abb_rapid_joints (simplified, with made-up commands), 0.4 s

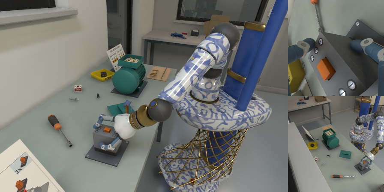R joints -57 48 -28 91 -49 37 -69, 634 211 69, 66 -40 -64, -53 35 -77, 61, tips 0 -45 146, 32 15 145, -33 15 145. Torso joints 461. Base. Camera 665 725 536, -28 -82 -50, -95 29 6
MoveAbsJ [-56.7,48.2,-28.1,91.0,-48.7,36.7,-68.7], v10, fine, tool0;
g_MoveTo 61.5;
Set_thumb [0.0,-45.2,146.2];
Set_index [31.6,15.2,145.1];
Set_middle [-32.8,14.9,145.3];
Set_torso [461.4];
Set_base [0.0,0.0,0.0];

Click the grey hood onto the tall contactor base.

MoveAbsJ [-57.2,48.8,-28.5,90.9,-49.1,36.6,-67.7], v10, fine, tool0;
g_MoveTo 49.2;
Set_thumb [0.0,-46.1,146.3];
Set_index [31.8,15.4,146.1];
Set_middle [-33.7,15.0,145.4];
Set_base [-0.1,0.0,0.0];
